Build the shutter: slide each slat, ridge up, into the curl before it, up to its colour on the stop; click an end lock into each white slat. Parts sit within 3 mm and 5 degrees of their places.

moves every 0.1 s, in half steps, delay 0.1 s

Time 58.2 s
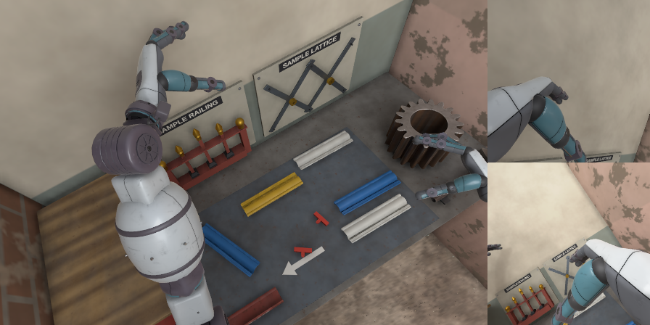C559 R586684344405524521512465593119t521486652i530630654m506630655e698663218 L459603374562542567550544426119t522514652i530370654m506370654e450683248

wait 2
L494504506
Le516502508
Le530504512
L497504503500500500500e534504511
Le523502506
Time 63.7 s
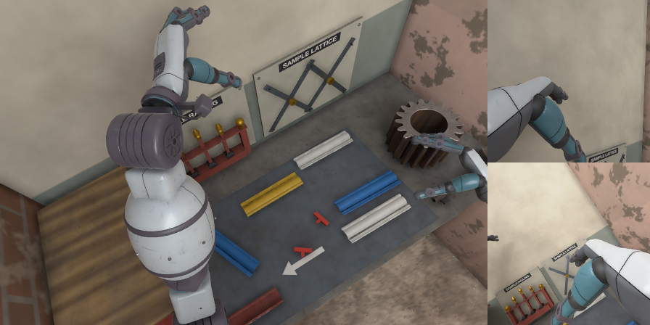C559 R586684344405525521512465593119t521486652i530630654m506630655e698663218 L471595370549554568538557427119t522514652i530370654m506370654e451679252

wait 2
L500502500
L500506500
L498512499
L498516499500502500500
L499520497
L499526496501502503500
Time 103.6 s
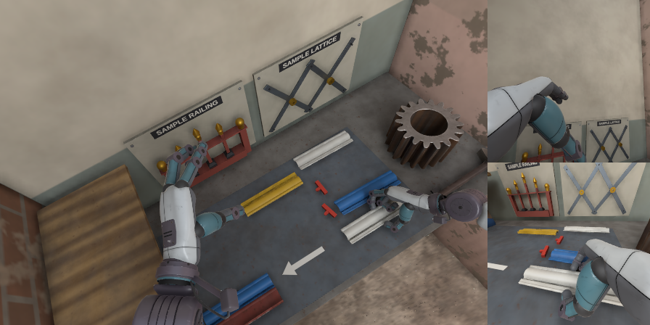C559 R574755337449582474453499588030t523523636i524592636m509556579e683669248 L467627314536554576544562435119t521514652i530370654m506370654e448713198

R494458498
R471448492
R441456480
R409472470502498501500
R389488465
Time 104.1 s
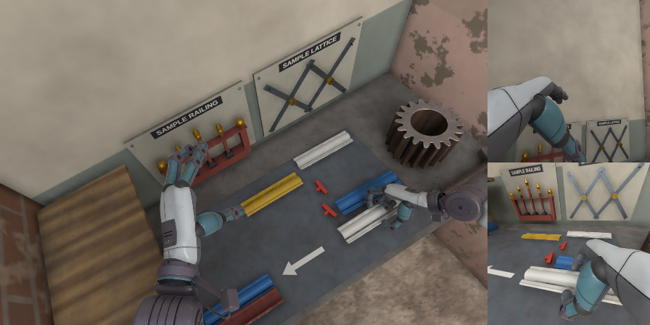C559 R568746335449582474453499588030t523523636i524592636m509556579e684666250 L467627314536554576544562435119t521514652i530370654m506370654e448713198

R380500462
R379498464502498501500
R378498461
R379500459
R381500460
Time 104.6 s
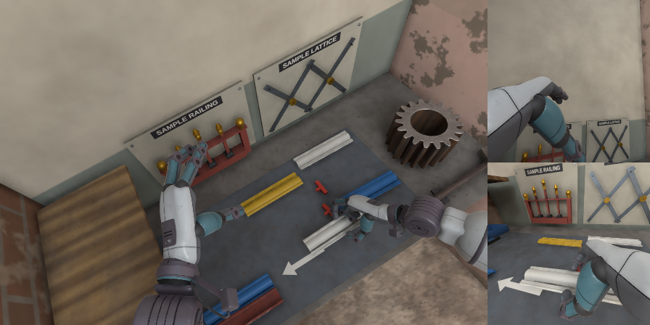C559 R538745326449582474452498588030t523523636i524592636m509556579e671680253 L467627314536554576544562435119t521514652i530370654m506370654e448713198

R384502463501500503500
R395510467501498503500t502506498
R412522473502498501500
R447538482
R480548491
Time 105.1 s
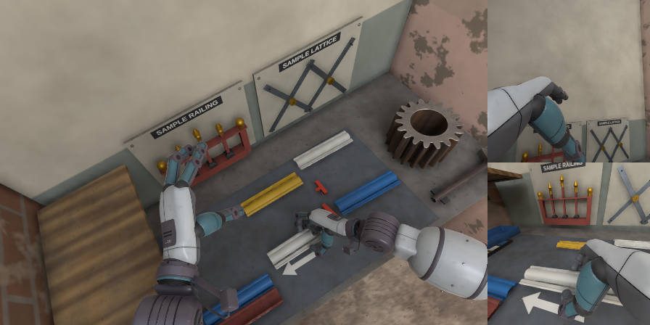C559 R510748317449582474451497587030t524523636i524592636m509556579e651697252 L467627314536554576544562435119t521514652i530370654m506370654e448713198

R501544498
R504530501
R502514501
R500504500
hold
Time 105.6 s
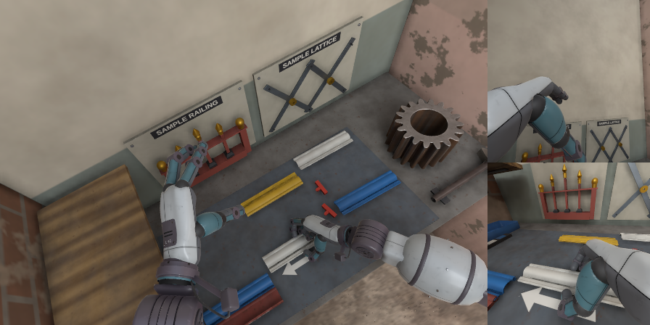C559 R507757316449582474451497587030t524524636i524593636m509556579e647700250 L467626314536554576544562435119t521514652i530370654m506370654e448713198

hold
R494502498
R489502494
R484502492
R480502489
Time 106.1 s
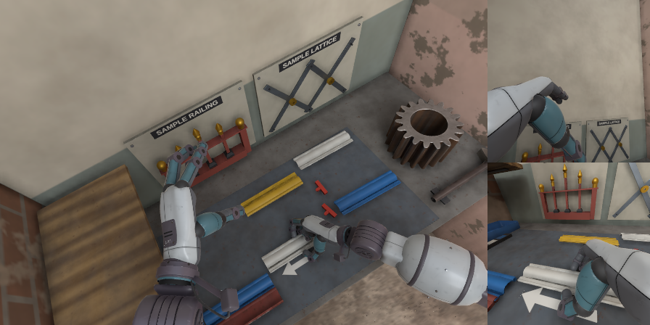C559 R506757316449582474451497587030t525524635i524593636m509556579e646701250 L467627314536554576544562435119t521514652i530370654m506370654e448713198

R475502487
R475502485
R484502490
R493502496
hold
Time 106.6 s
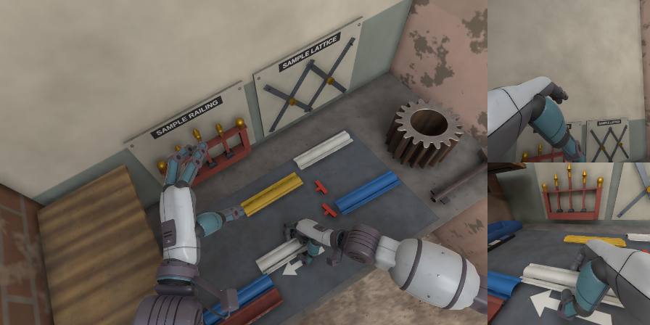C559 R501757313449582474451497587030t525524635i524593636m509556579e643703249 L467627314536554576544562435119t521514652i530370654m506370654e448713198

hold
R483502488
R465502478e475516492
R448502468e462522487
R441500468e454526485
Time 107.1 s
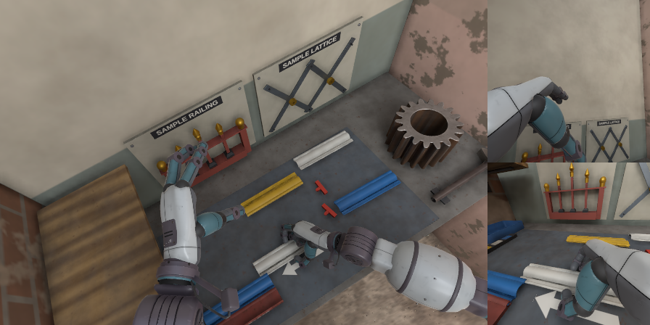C559 R498757311449582474451497587030t525524635i524593636m509556579e640705248 L467627314536554576544562435119t521514652i530370654m506370654e448713198

R445502469e455526483
R456502475t499504499i500496500e465522486
R473498485t500501500i500499500e479512493
R489496494t500500501i500500501
R498492499t500499502i500501502
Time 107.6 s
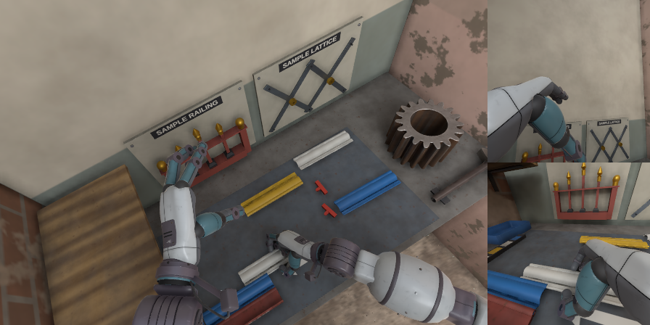C559 R486757304449582474451497587030t524524635i524593636m509556579e631710245 L467627314536554576544562435119t521514652i530370654m506370654e448713198

R500488500t499499502
R501484503t498498504i499502504m500500501
R505480504t496494509i498505509m500499506
R528470510496496499500t498495510i498504510m500500507
R559462518490492499500t498497507i499505507m500500507
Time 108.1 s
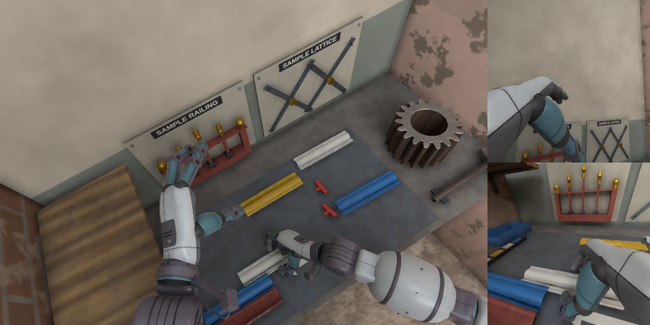C559 R486753304449582474451497587036t522520642i523596643m509555581e631710245 L467627314536554576544562435119t521514652i530370654m506370654e448713198

R596472534484488497500m500500507
R619490540478484497500m500499506
R635498545476484496500t501500499m500499504
R628500541476484496500t501498500
R583514523482488496500m500500501
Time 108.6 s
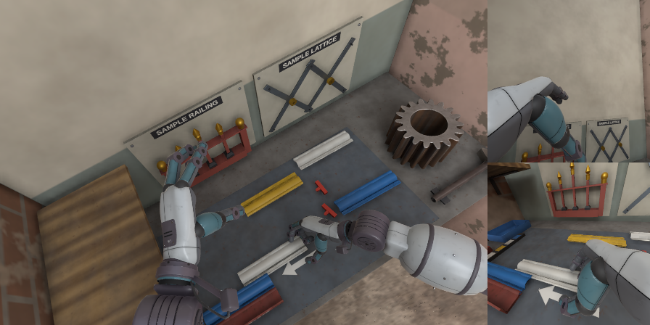C559 R511748311454579458442509581040t520517648i522601650m509554592e651694257 L467627314536554576544562435119t521514652i530370654m506370654e448713198

R527526501491492497500
R474524477494496498500
R440510465
R418502454
R410502447
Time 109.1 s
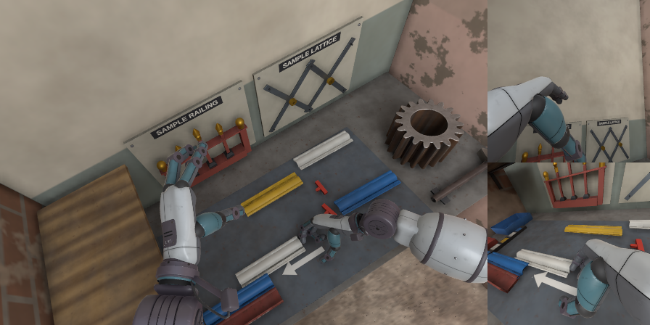C559 R516752310458575449438518576042t521515649i522601650m509554593e652691259 L467627314536554576544562435119t521514652i530370654m506370654e448713198

R407502444i499500500
R408500446
R415500451e441528499
R429500459e448522499
R448498472
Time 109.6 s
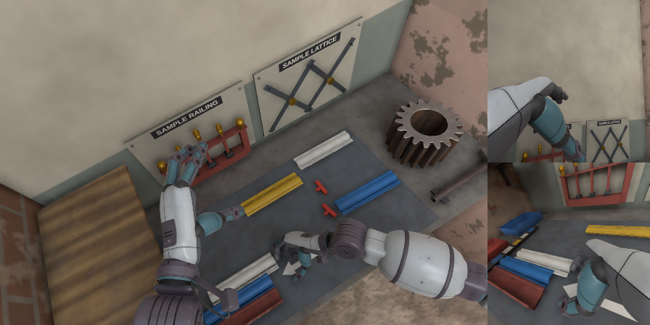C559 R493752297459575449438518576042t521515649i521601650m509554593e637700258 L467627314536554576544562435119t521514652i530370654m506370654e448713198

R467502478
R485500489
R495500496
hold
R497500497500498500500i500500501
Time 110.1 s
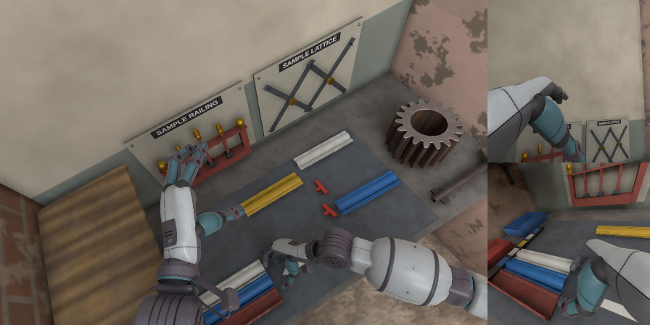C559 R485752292459576449438518577042t521515649i521601650m509554593e631703257 L467627314536554576544562435119t521514652i530370654m506370654e448713198

R498500499
R507496504i500501501
R515488511
R515462526502500501500
R508442545502502501500i500500499
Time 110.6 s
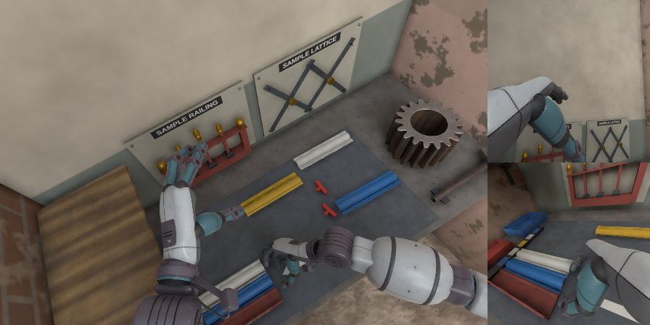C559 R486751293459576449438518576042t521515649i521602651m509554593e632702258 L467627314536554576544562435119t521514652i530370654m506370654e448713198

R503452579505504504500
R504480615507506504500t500499500
R504496634507508504500
R503498636509510505500
R504498634509510503500
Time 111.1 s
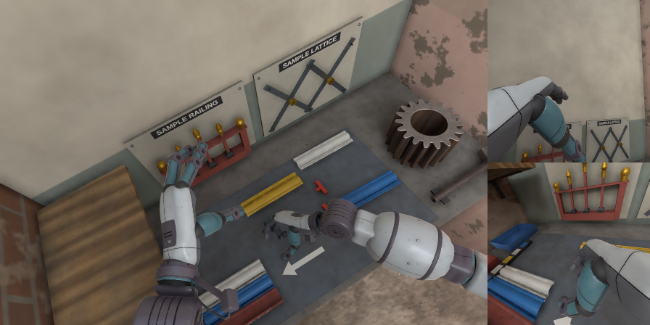C559 R488742316455577454441513580043t521515649i521602650m509554593e630697267 L467627314536554576544562435119t521514652i530370654m506370654e448713198

R506500635509510503500e465478541
R504498634511512504500e463476542
R505502630511512504500
R506510616509510503500
R504520596508508503500
